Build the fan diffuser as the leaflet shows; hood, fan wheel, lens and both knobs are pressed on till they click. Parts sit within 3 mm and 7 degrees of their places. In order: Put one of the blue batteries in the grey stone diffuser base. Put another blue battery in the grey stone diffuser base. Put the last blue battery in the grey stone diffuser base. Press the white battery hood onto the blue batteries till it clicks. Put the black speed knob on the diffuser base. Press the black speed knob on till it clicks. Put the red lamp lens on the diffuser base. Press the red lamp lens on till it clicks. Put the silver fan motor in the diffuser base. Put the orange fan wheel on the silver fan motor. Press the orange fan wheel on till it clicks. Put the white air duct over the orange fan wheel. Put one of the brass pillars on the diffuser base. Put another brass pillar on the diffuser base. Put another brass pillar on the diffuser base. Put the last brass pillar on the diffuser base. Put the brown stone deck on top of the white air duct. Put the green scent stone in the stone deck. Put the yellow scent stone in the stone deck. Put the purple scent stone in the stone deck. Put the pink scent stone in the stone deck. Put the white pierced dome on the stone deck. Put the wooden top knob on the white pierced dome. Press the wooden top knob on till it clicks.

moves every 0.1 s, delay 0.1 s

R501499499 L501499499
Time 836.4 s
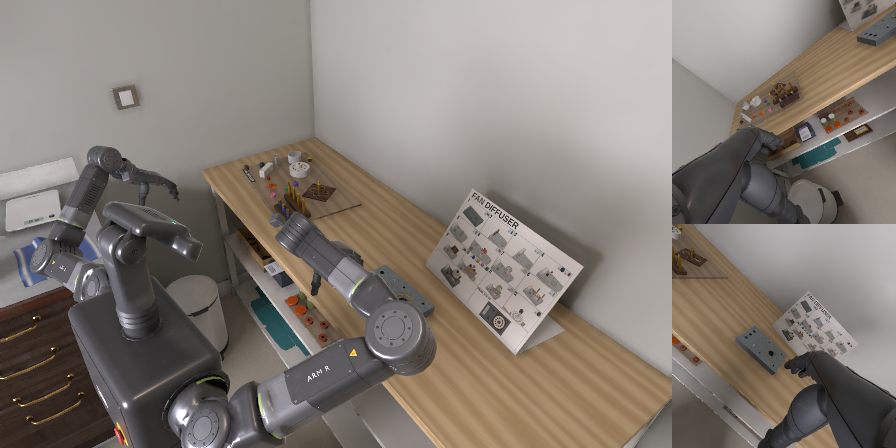C537 R495687446500600500574500568096t515488623i521606624m504606625r487607622l472604602e523641363 L355700547500600500427500432096t515512623i521394624m504394625r487393622l472396602e312696475

B502504497
B509512489
B517524479
B524535470
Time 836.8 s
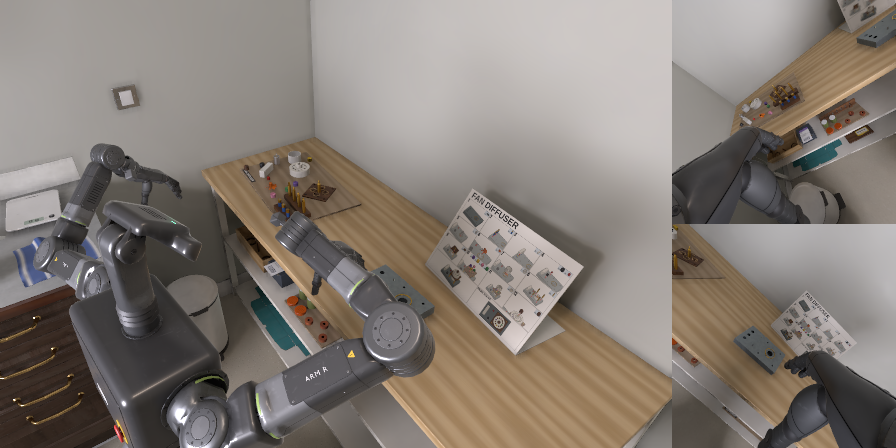C537 R496686446500600501575500566096t515488623i521606624m504606625r487607622l472604602e522641365 L359699551500600501425501434096t515512623i521394624m504394625r487393622l472396602e313697479

B530543464
B534546460
B535547459
R502500498 B532543461
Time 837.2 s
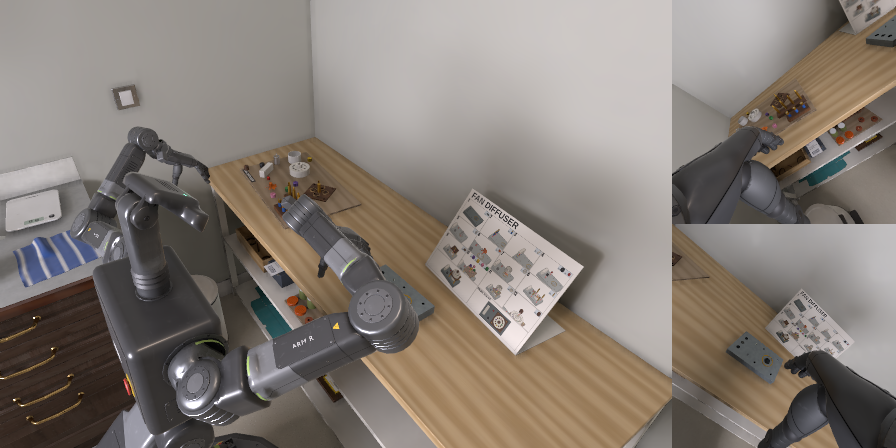C537 R500686461500600500582500557096t515488623i521606624m504606625r487607622l472604602e518641374 L376701580500600500418500443096t515512623i521394624m504394625r487393622l472396602e322696510

B527537467
B520529474
B512518484
B505508493
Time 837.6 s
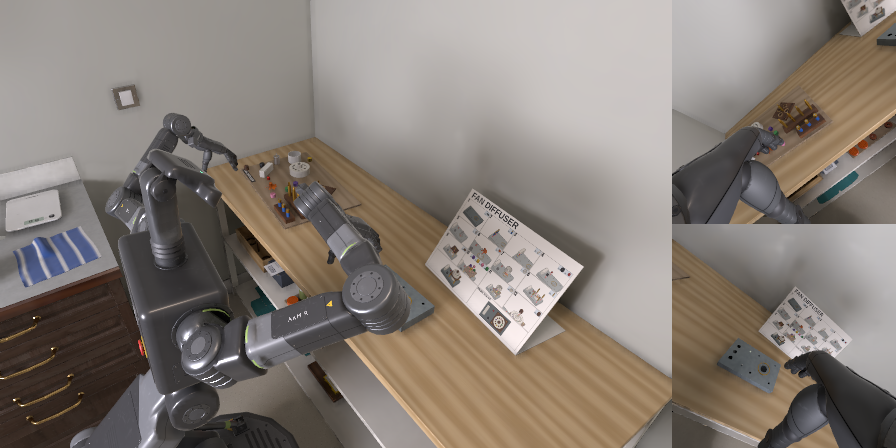C537 R506687471500600500587500549096t515488623i521606624m504606625r487607622l472604602e515642383 L393701601500600499413499451096t515512623i521394624m504394625r487393622l472396602e333696539

B503508495
L499497497 B506517488
B511530479
B515540472
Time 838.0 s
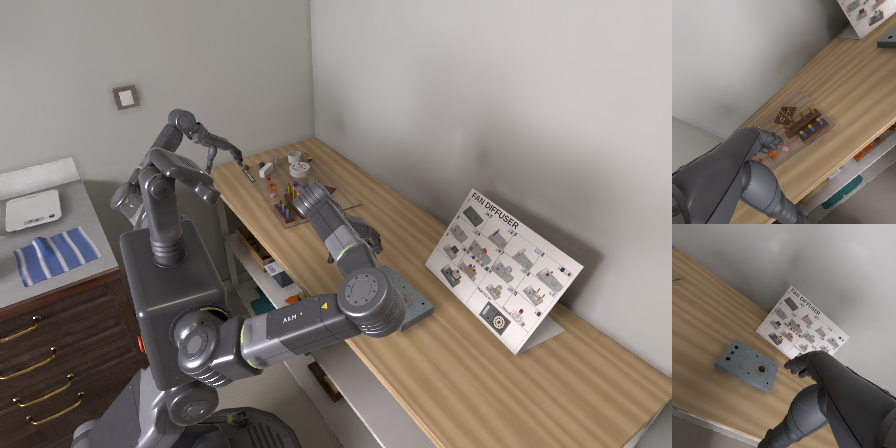C537 R506686471500600501589500546096t515488623i521606624m504606625r487607622l472604602e513641385 L397699605500600501412501453096t515512623i521394624m504394625r487393622l472396602e336697546

B519547467
B520550465
B521552464
B519548466
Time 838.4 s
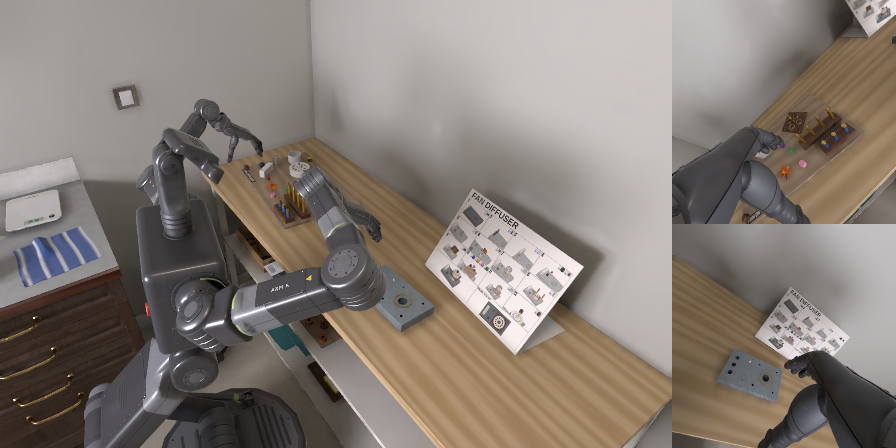C537 R508687486500600500593500537096t515488623i521606624m504606625r487607622l472604602e506641397 L413701630500600500407500462096t515512623i521394624m504394625r487393622l472396602e346696573

B517543469
B513534475
B509523483
B505512491
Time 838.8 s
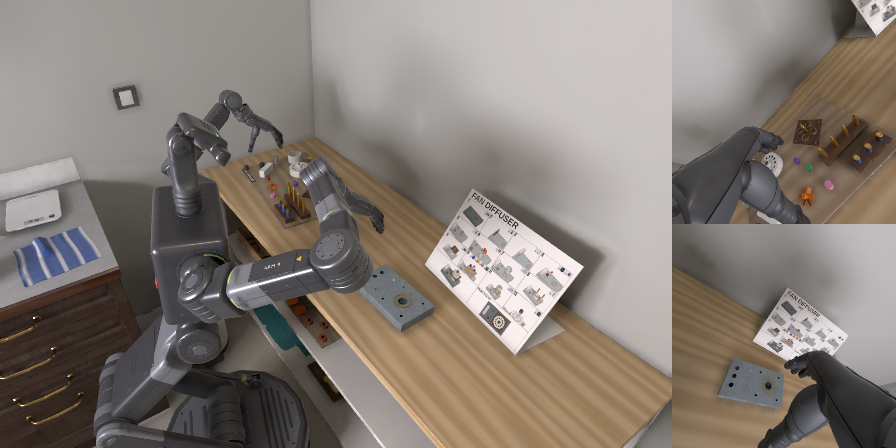C537 R510687496500600499596500529096t515488623i521606624m504606625r487607622l472604602e500642407 L428701648500600499404500471096t515512623i521394624m504394625r487393622l472396602e357696599

hold
hold
hold
hold
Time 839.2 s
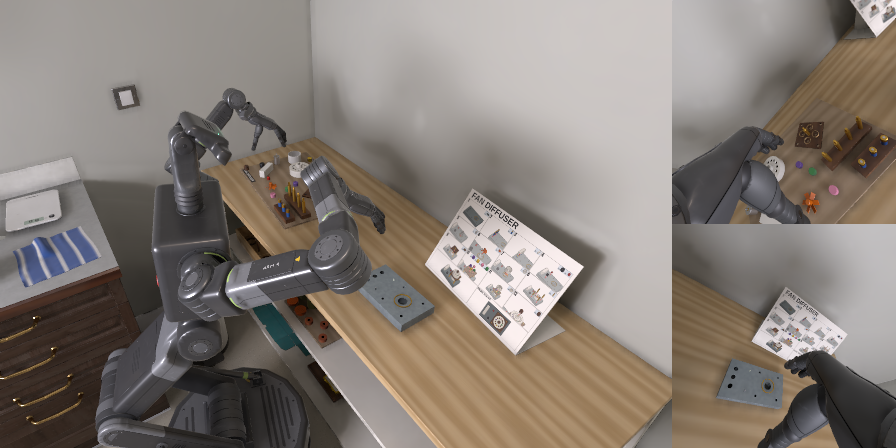C537 R511687495500600500596500528096t515488623i521606624m504606625r487607622l472604602e499642409 L430700647500600500404500472096t515512623i521394624m504394625r487393622l472396602e359696603

hold
hold
hold
hold
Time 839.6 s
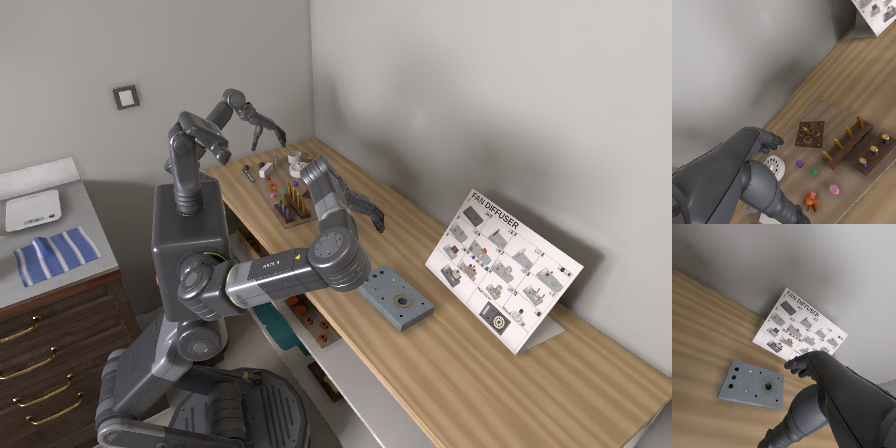C537 R511687496500600500596500528096t515488623i521606624m504606625r487607622l472604602e499641410 L430701649500600500404500472096t515512623i521394624m504394625r487393622l472396602e359696603

R500500498 L500499498
R501506500e505512504 L501505499e507513501
R501515500e511527505 L501514500e515528502
R502524500499500501500e514536505 L502521500500500501500e518537502
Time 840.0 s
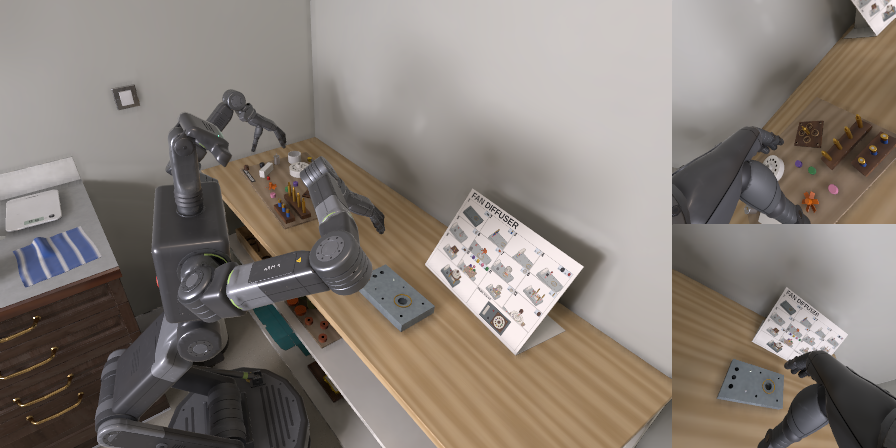C537 R511689496500600500596500528096t515488623i521606624m504606625r487607622l472604602e500643410 L430702648500600500404500472096t515512623i521394624m504394625r487393622l472396602e360698603

R503527500500500501500e514538505 L502526500e518539501
R501525499e512534505 L501524499e516536501
R500520498e510529504 L501520499e514531501
R500517499e509526505 L500516499500500500500e513527502
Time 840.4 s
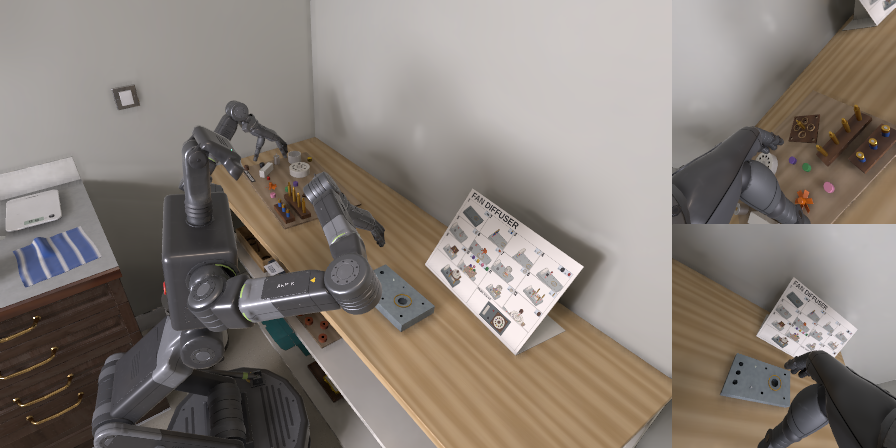C537 R511700496499600500596501528096t515488623i521606624m504606625r487607622l472604602e506659412 L431713649499600500404499472096t515512623i521394624m504394625r487393622l472396602e367714603

R500517499e509525506 L499516499e513527502
R499517499e510527506 L499517499e514529502
R498514498e510526507 L499514498e516528503
R498506498500500499500e508520507 L499506498500500499500e516522505
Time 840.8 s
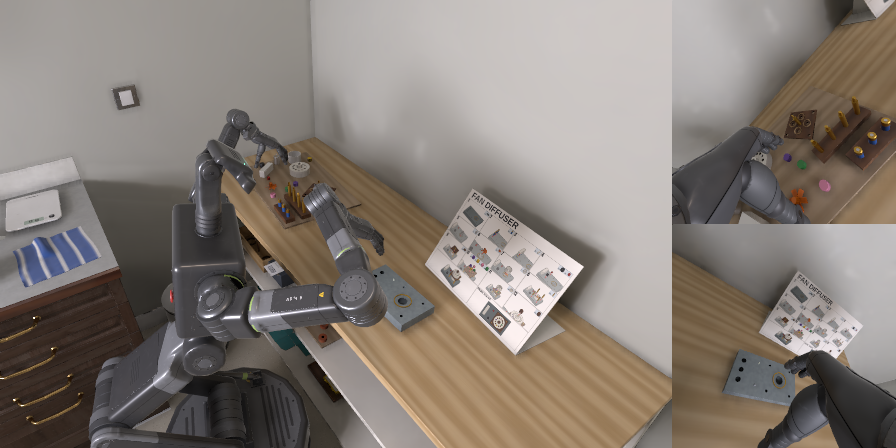C537 R511707496499600500596501528096t515488623i521606624m504606625r487607622l472604602e510670413 L430721648499600500404499472096t515512623i521394624m504394625r487393622l472396602e373726604

Re504509505 Le512510504
R499497499
hold
hold
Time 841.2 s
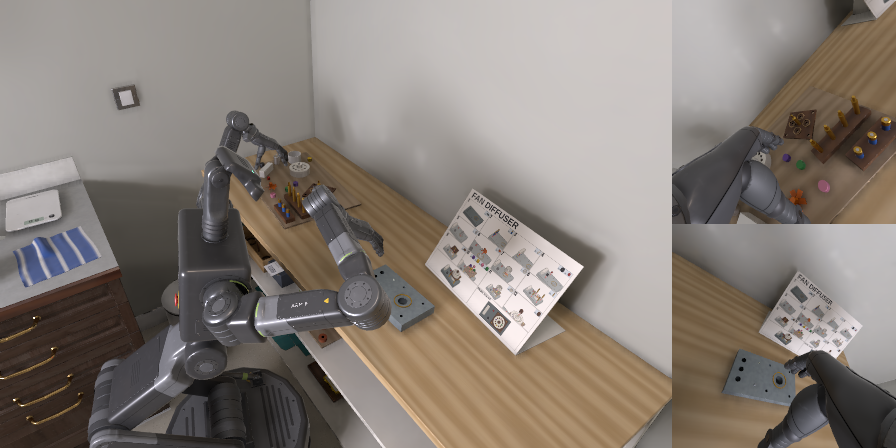C537 R511707496500600500596500528096t515488623i521606624m504606625r487607622l472604602e512675415 L430721648500600500404500472096t515512623i521394624m504394625r487393622l472396602e378732605

R500501499
B501505500
B505516499
L499500501 B510530499
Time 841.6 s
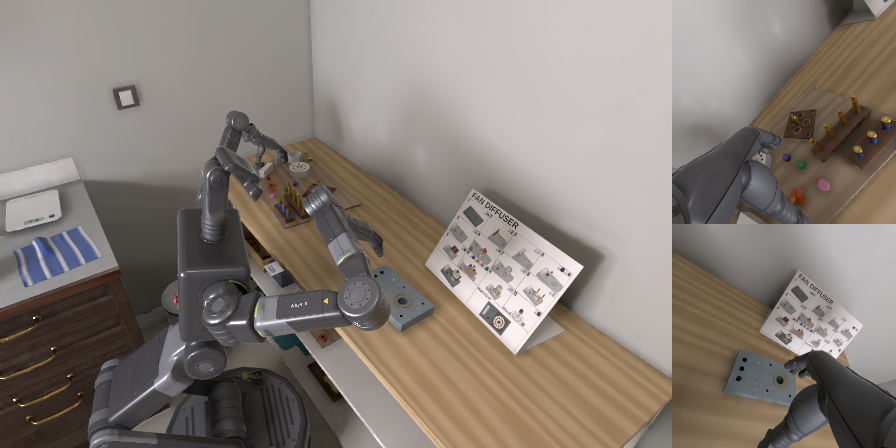C537 R511708496500600500596500528096t515488623i521606624m504606625r487607622l472604602e512675415 L430721649500600500404500472096t515512623i521394624m504394625r487393622l472396602e378732606

B512538499
B512537499
B509528499
B504513499
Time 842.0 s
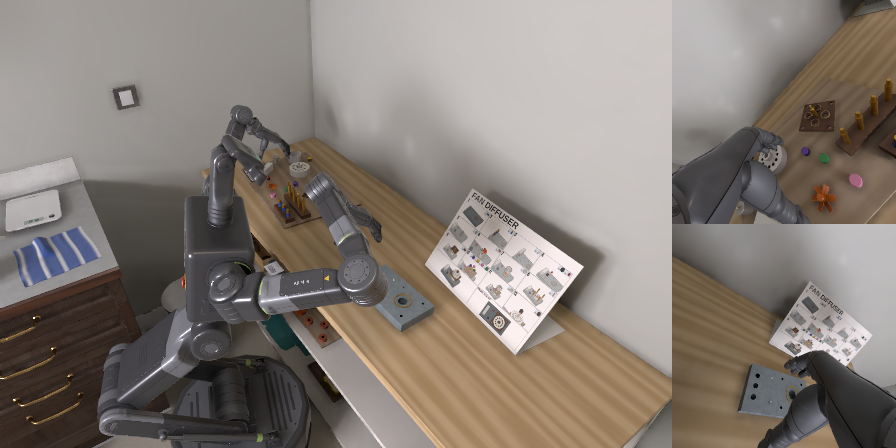C537 R511708515500600499596500528096t515488623i521606624m504606625r487607622l472604602e512675431 L431723667500600499404500472096t515512623i521394624m504394625r487393622l472396602e379732621

R499498493 L499494493 B500499500
L499495494 B498495500
B497490501
hold
